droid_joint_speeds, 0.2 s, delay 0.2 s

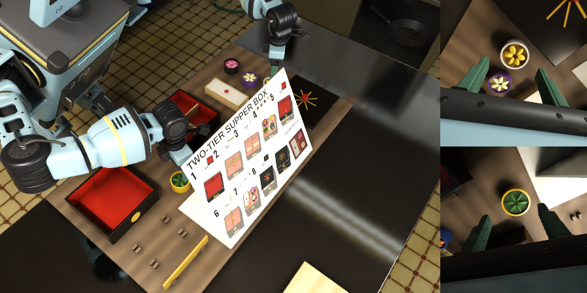R joints 133 33 -101 96 -80 85 -3, 537 -155 106, 0 0 -100, 90 -44 0, 74. L joints 131 44 -99 75 -83 89 -129, 611 335 108, 0 1 -100, 34 -94 -1, 74. Torso joints 349. Base. Camera 916 -600 1000, -28 51 -81, 88 48 0

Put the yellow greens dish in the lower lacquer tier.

[0.00, 0.01, 0.00, 0.00, 0.00, -0.01, -0.02, 0.33, 0.00, 0.00, 0.00, 0.00, 0.00, 0.00, 0.00, 0.33, 0.000, 0.000, 0.000, 0.00]
